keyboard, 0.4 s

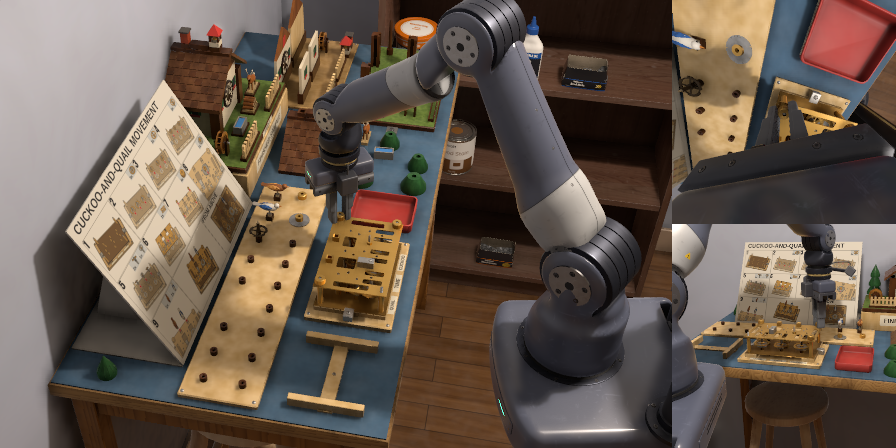R 11 1078 1275, 1 100 1, 92 -1 39, 15. Camera 1160, 0 65 76, 100 0 0

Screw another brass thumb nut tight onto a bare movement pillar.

> e51 x6
